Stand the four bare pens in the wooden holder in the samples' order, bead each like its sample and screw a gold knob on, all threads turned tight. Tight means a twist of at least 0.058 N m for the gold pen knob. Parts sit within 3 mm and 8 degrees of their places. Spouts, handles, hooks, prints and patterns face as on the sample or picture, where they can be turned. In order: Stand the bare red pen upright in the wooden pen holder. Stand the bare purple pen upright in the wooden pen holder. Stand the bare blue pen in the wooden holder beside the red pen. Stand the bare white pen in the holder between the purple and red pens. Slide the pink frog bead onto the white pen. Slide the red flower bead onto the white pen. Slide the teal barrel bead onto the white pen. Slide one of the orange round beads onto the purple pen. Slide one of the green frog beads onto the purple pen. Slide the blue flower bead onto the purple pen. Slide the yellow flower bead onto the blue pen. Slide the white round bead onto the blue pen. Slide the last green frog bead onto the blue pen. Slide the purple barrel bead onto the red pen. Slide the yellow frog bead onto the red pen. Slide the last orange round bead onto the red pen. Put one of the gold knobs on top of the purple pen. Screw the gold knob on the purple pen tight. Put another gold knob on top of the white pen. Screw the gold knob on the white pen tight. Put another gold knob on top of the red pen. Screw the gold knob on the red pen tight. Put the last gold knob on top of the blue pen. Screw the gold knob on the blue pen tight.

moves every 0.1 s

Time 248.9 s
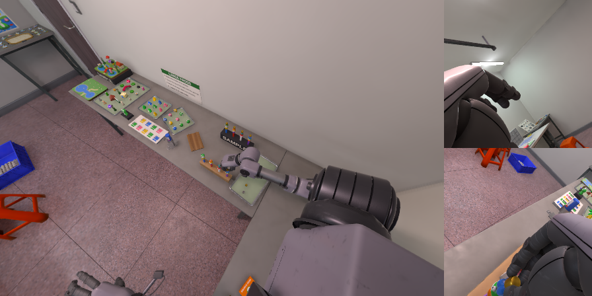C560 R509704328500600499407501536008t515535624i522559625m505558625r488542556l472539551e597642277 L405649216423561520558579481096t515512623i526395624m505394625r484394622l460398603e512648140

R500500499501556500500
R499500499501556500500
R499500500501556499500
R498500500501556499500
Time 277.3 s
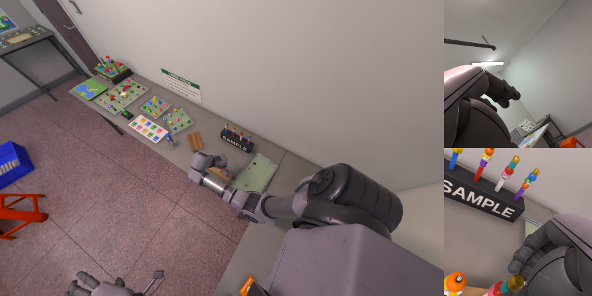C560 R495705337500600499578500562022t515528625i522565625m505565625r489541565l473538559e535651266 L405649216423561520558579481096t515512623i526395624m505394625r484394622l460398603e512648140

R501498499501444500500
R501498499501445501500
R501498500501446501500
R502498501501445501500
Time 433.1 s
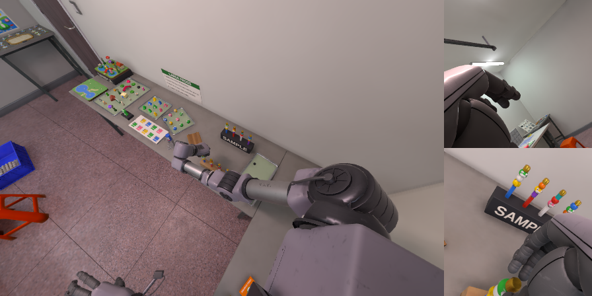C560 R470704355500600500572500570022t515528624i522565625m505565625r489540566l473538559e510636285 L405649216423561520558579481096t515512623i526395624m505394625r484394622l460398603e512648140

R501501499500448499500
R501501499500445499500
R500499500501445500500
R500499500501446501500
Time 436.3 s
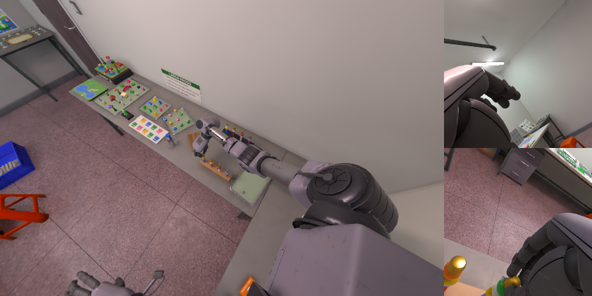C560 R470704355500600500421500439008t514536624i522559625m505558625r489540562l473538557e530633311 L405649216423561520558579481096t515512623i526395624m505394625r484394622l460398603e512648140

R502501498500551500500t502514496m500494498l500500498
R501500498500555501500r500500497l500500498
R499500498501555501500l500501498
R499501499501555500500i499492497r500501497l500501498
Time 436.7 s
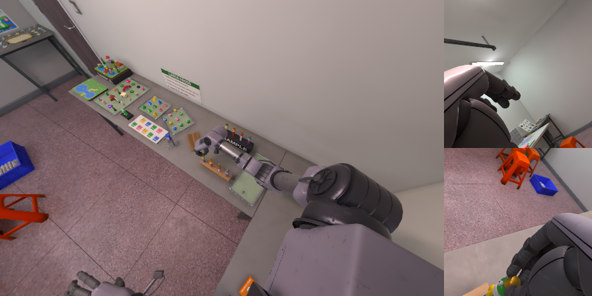C560 R470704354501600500401501511008t514536624i522559626m505558625r489540559l473538554e548645297 L405649216423561520558579481096t515512623i526395624m505394625r484394622l460398603e512648140

R499501499501555501500
R499500499501555501500t503514495r500501498l500501498
R499500499501556500500
R499500499500556500500
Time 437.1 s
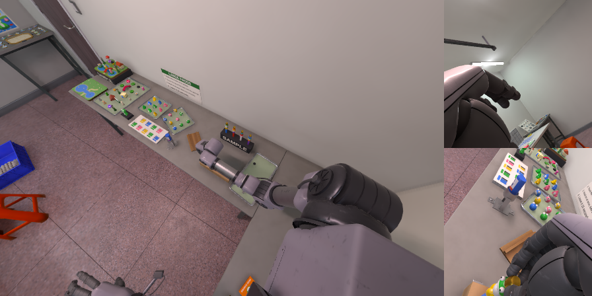C560 R470704354500600499438501578008t514536624i522559625m505558625r488541557l472539552e545651281 L405649216423561520558579481096t515512623i526395624m505394625r484394622l460398603e512648140

R498500500501555500500r500501499l500501499
R499500500501555499500
R498500500501555499500
R498500501501555499500
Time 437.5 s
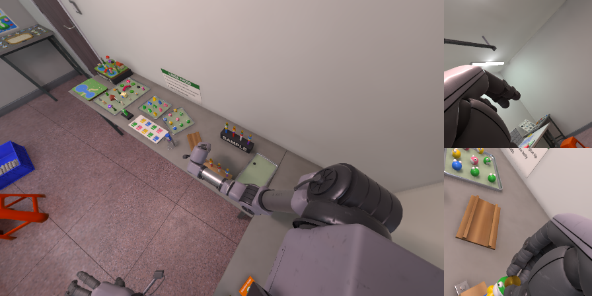C560 R470704354500600499511501599008t515536624i522559625m505558625r488542556l472540551e531649275 L405649216423561520558579481096t515512623i526395624m505394625r484394622l460398603e512648140

R499500501501555499500
R500500500500555499500
R500500500500547499500
R500499500500537499500t502512497i499492498m500495498r500501500
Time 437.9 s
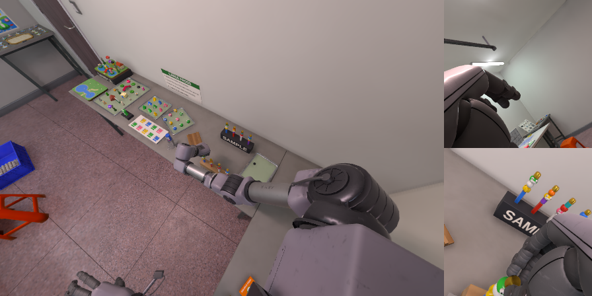C560 R470704354500600500573500568008t515536624i522560625m505558625r488542556l472540551e513639283 L405649216423561520558579481096t515512623i526395624m505394625r484394622l460398603e512648140

R501499500500523499500t501505499i500497499m500498499
Rt500499500i500500499m500501500r500499500
Ri500501500r500499500
Ri500501500m500501500
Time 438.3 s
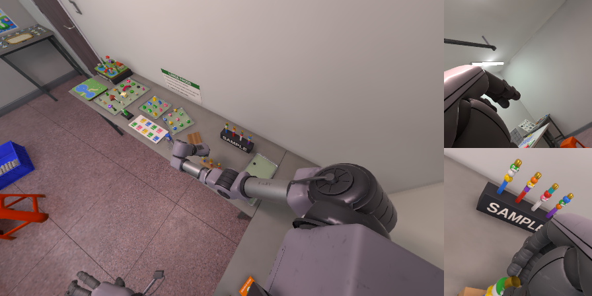C560 R470704354500600500582500558011t514534624i522561626m505559625r488542556l472540551e508634287 L405649216423561520558579481096t515512623i526395624m505394625r484394622l460398603e512648140

Rt500500499i500501500m500501500
Rt500498500i500502500m500502500
Rt500495500i500505500m500505500r500500502l500499502
Rm500505500r500499505l500499504
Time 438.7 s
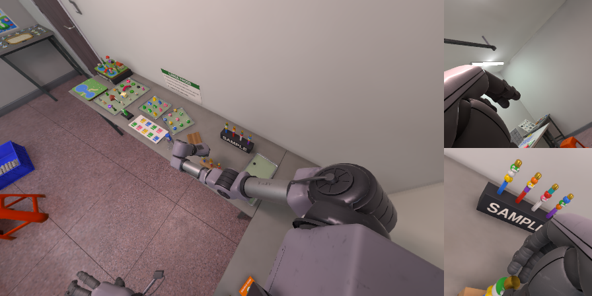C560 R470704354500600500582500558018t514531624i522565626m505563625r488542557l472540552e508634287 L405649216423561520558579481096t515512623i526395624m505394625r484394622l460398603e512648140

Rt501497500i500502500m500503500r500499506l500499504
Rr500499506l500499505
Ri500499500r500499505l500499504
Rl500499504
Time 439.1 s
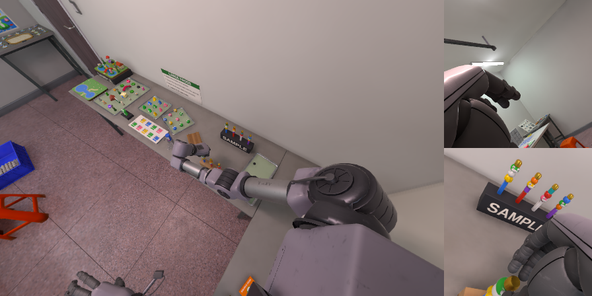C560 R470704354500600500582500558021t515529624i522565626m505565625r489540564l473538558e508634287 L405649216423561520558579481096t515512623i526395624m505394625r484394622l460398603e512648140

Rr500500502l500499502
Rr500500501
R500500500500499500500
R500501500500483500500
R500501500500462500500
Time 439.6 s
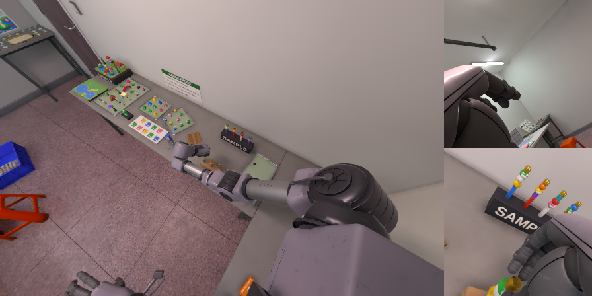C560 R470704355500600500572500570021t515529624i522565626m505565625r489540566l473538559e510636285 L405649216423561520558579481096t515512623i526395624m505394625r484394622l460398603e512648140

R502501498500449500500
R501500499500445500500
R500499501500446500500
R500499501500445501500
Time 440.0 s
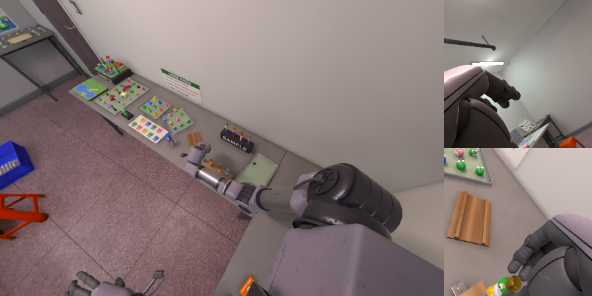C560 R470704354501600499502501600021t515529624i522565626m505565625r489540566l473538559e527648276 L405649216423561520558579481096t515512623i526395624m505394625r484394622l460398603e512648140

R501499500500445501500
R501500500501445501500
R500499501501444501500
R501499501500445501500
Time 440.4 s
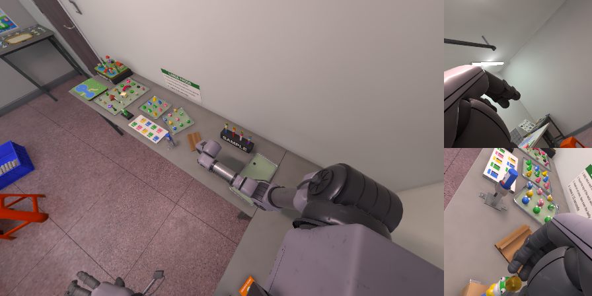C560 R470704354501600501431500572021t515529624i522565626m505565625r489540566l473538559e543651279 L405649216423561520558579481096t515512623i526395624m505394625r484394622l460398603e512648140

R500499501499446501500
R500499501499445501500
R500498501499445501500
R500499501499444501500
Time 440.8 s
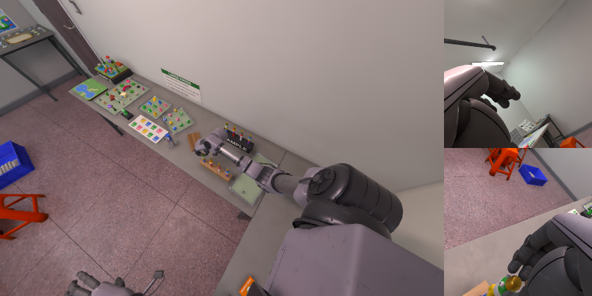C560 R471704354501600501400501502021t515529624i522565626m505565625r489540566l473538559e549647294 L405649216423561520558579481096t515512623i526395624m505394625r484394622l460398603e512648140

R500499501499446501500
R499498501499446501500
R499498500499453500500
R499498500498462500500
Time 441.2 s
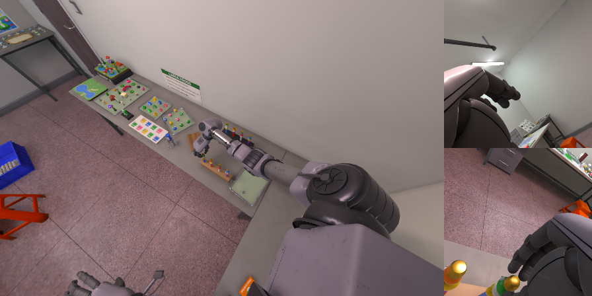C560 R471704355500600501422501437021t515529624i522565626m505565625r489540566l473538559e535636308 L405649216423561520558579481096t515512623i526395624m505394625r484394622l460398603e512648140

R500499499498477500500
R500498500499491500500
hold
Ri500498500m500499500
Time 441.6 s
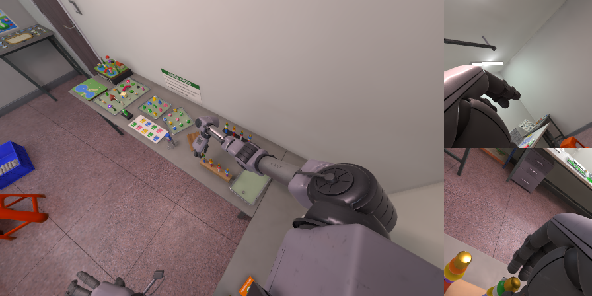C560 R471704354499600500432500427021t515529624i522565626m505565625r489540566l473538559e527630312 L405649216423561520558579481096t515512623i526395624m505394625r484394622l460398603e512648140

Rt500504500i499495500m500496500
Ri499494500m500495500
Rt500504500i499494500m500495500
Rt500504500i499494499m500495500
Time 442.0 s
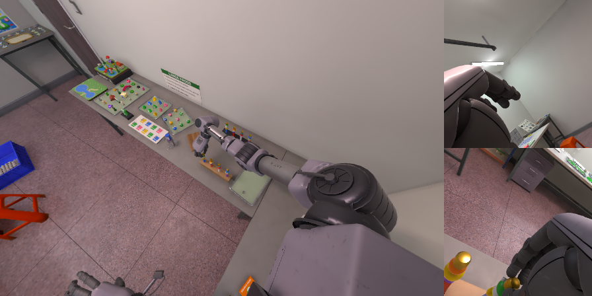C560 R471704355500600500432500427012t515532624i522559626m505559625r489540566l473538559e527630312 L405649216423561520558579481096t515512623i526395624m505394625r484394622l460398603e512648140

Rt500499500i500498499m500495500
Rm500495500
Rt500504499i500497499m500499499
Rt501511497i500495499m500499498r500500499l500500499
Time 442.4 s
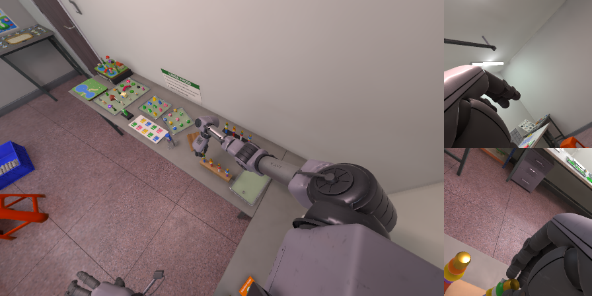C560 R471704355500600500432500427010t515532625i521558625m505556625r489540566l473538559e527630312 L405649216423561520558579481096t515512623i526395624m505394625r484394622l460398603e512648140

Rt501512497r500500497l500500497
R500500500500501500500t501511497i500494498m500497498
R500501500501518500500m500496498r500500497
R500501500501539499500i499492497m500495498r500500497l500500498
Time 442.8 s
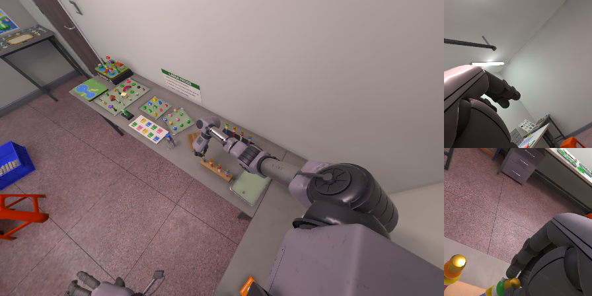C560 R470704355500600501420501440009t514534624i521558625m505557625r489540562l473538556e530633310 L405649216423561520558579481096t515512623i526395624m505394625r484394622l460398603e512648140

R502501498500551500500t502511497l500500498
R500500498500553501500t502513496m500495498r500500497l500500498
R499501498500555501500t503514495i499492497m500495498l500501498
R499501498500555501500r500501497l500501498
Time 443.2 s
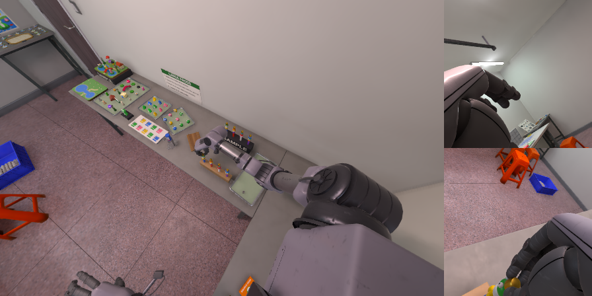C560 R470704354501600500401501512008t515534624i521557625m505557625r489540559l473538554e548645297 L405649216423561520558579481096t515512623i526395624m505394625r484394622l460398603e512648140

R499500499500555501500t503514496i499491497l500501498
R499500499501555500500r500501498l500501498
R499501499501555500500
R499501499501556500500
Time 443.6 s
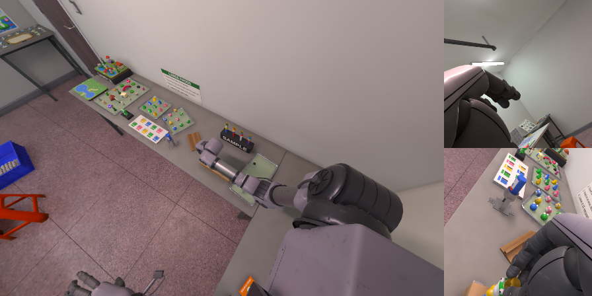C560 R470704354500600499438501579008t515534624i521558625m505557625r488541557l472539551e545651281 L405649216423561520558579481096t515512623i526395624m505394625r484394622l460398603e512648140

R499500500501555499500r500502499l500501499
R498501500501555499500
R498501500501554499500
R499500500501555499500
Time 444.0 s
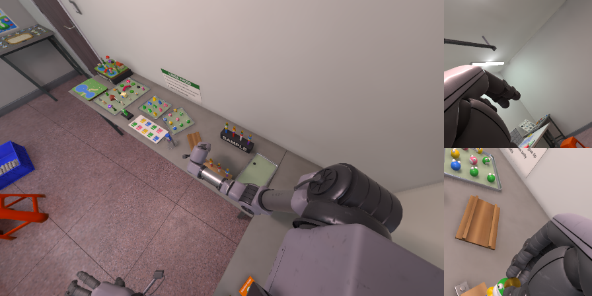C560 R470704354499600499512501599008t515534624i521558625m505557625r488543556l472540551e531649275 L405649216423561520558579481096t515512623i526395624m505394625r484394622l460398603e512648140

R499500500500555499500
R499500500500554499500
R500500500500548499500
R501500500500536498500t502512496i499492497m500496498
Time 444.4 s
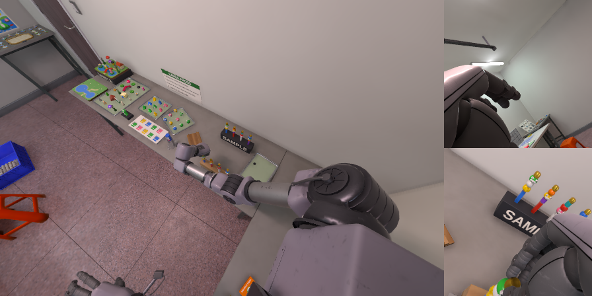C560 R470704354499600500573501568008t515534624i521558625m505557625r488543556l472540551e513639283 L405649216423561520558579481096t515512623i526395624m505394625r484394622l460398603e512648140

R501500499500523499500t501505499i500497499m500498499
Rt500499500i500501500m500501500
hold
R500500500t500499500i500501500m500501500
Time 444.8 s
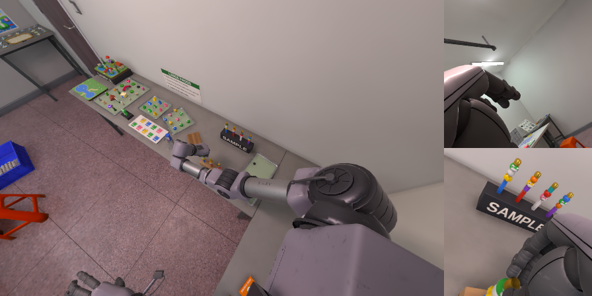C560 R470704354500600500582500557011t515532624i522559626m505558625r488543556l472540551e508634287 L405649216423561520558579481096t515512623i526395624m505394625r484394622l460398603e512648140

Rm500501500
Rt500498500i500502500m500502500
Rt500495500i501506500m500506500r500499502l500499502
Rr500498506l500499504
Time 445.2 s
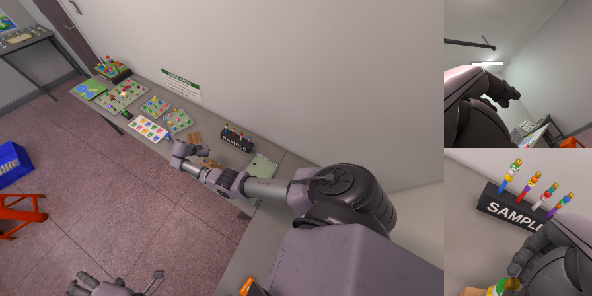C560 R470704354500600500582500557019t515529624i522563626m505562625r488543557l472540552e507634287 L405649216423561520558579481096t515512623i526395624m505394625r484394622l460398603e512648140

Rt500498500r500497507l500499505
Rt500501500i500501500r500498506l500499505
Rr500499504l500499504
Rr500500503l500499503
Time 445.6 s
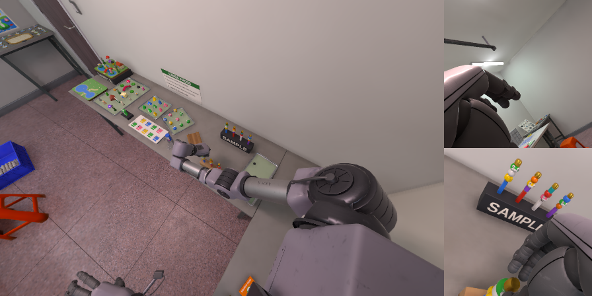C560 R470704354500600500582500557021t515529624i522565626m505564625r489540565l473538558e507634287 L405649216423561520558579481096t515512623i526395624m505394625r484394622l460398603e512648140

Rl500499502
hold
R500500500500499500500
R500500500500483500500
R499501500500461499500
R501502498500448499500
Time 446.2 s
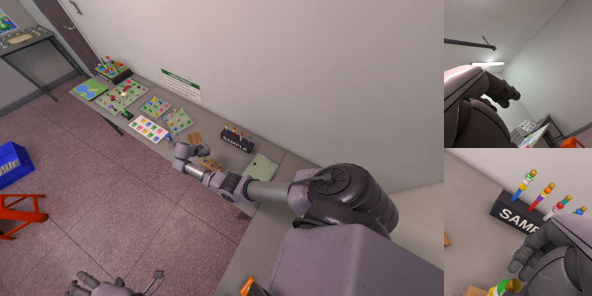C560 R470704355500600500565500576021t515529624i522565626m505564625r489540566l473537559e513639282 L405649216423561520558579481096t515512623i526395624m505394625r484394622l460398603e512648140

R501500498500445500500
R500499500500444501500
R500499500501445501500
R501500499501446501500
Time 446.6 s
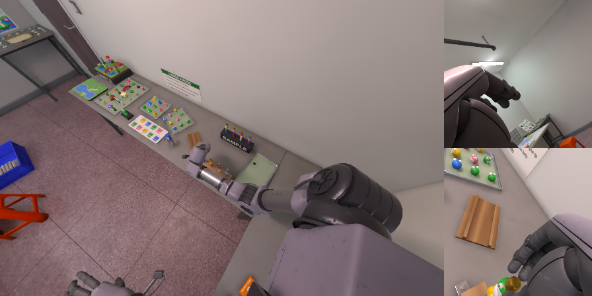C560 R470704354501600499492501600021t515529624i522565626m505564625r489540566l473537559e532649275 L405649216423561520558579481096t515512623i526395624m505394625r484394622l460398603e512648140

R501500499500446501500
R501499500500446501500
R500498501500445501500
R500499501500444501500
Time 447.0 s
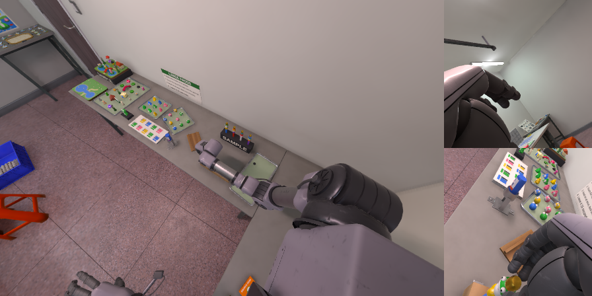C560 R470704354501600500424501565021t515529624i522565626m505564625r489540566l473537559e546651281 L405649216423561520558579481096t515512623i526395624m505394625r484394622l460398603e512648140

R500499501500445501500
R500499501499445501500
R500499501499444501500
R500498501499445501500
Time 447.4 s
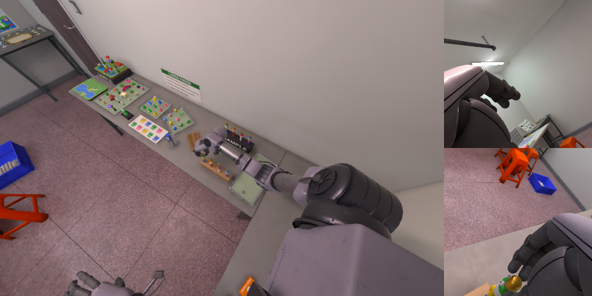C560 R470705354501600501400501493021t515529624i522565626m505564625r489540566l473537559e547645298 L405649216423561520558579481096t515512623i526395624m505394625r484394622l460398603e512648140

R500498501499445501500
R500498501499452500500
R499498500499463500500
R500499498499478500500
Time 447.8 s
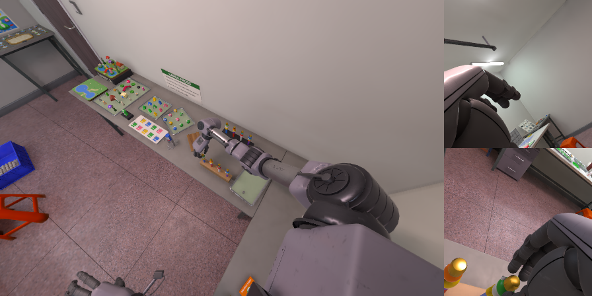C560 R470704354499600501426500433021t515529624i522565626m505564625r489540566l473537559e531633310 L405649216423561520558579481096t515512623i526395624m505394625r484394622l460398603e512648140

R500499499
hold
Rt500501500i500498500
Rt500505500i499494500m500496501
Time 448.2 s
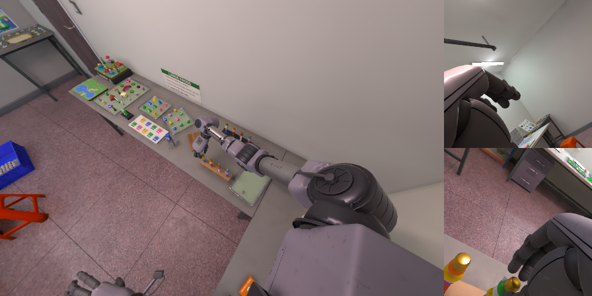C560 R470704354499600500432500427020t515529624i522565626m505564625r489540566l473537559e528631311 L405649216423561520558579481096t515512623i526395624m505394625r484394622l460398603e512648140

Rt500505500
Rt500505500i499493500m500495500
Rt500505500i499493500m500494500
Rt500500499i500498500m500494500
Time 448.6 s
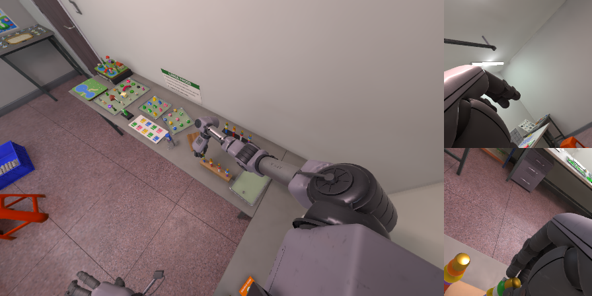C560 R470704354499600500432500427010t515533625i521558626m505559626r489540566l473537559e527631311 L405649216423561520558579481096t515512623i526395624m505394625r484394622l460398603e512648140

Rt501503499i500496499m500499499
Rt501510497i500495498m500498498r500500499l500500499
Rt501514496i499493497m500497497r500500497l500500497
Rm500496498
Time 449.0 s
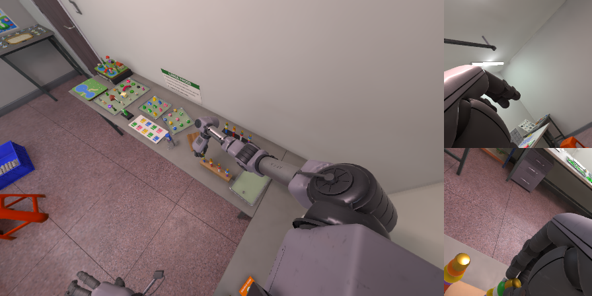C560 R470704354499600500432500427009t514534624i521557626m505558625r489540564l473537558e528631311 L405649216423561520558579481096t515512623i526395624m505394625r484394622l460398603e512648140

R500500500500501500500m500495498r500500497
R500501501500517500500t502512497r500500497l500500498
R501501501500538500500l500500498
R502501499500551500500r500500497l500500498
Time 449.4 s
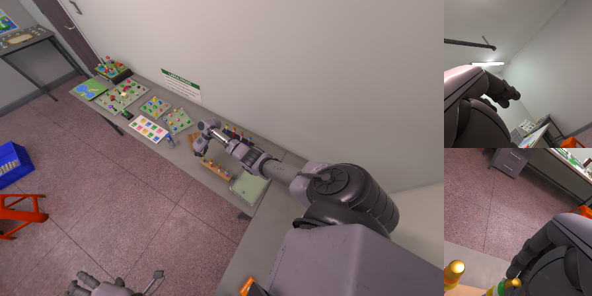C560 R470704355500600501416500446008t514535624i521557626m505558625r489540561l473537555e536637308 L405649216423561520558579481096t515512623i526395624m505394625r484394622l460398603e512648140

R501500498500554500500t502514495i499492497m500494497l500501498
R499500498500554501500t503515495m500493497r500501497l500501498
R500500499500554501500l500501498
R500500499501555501500i499491497r500501498
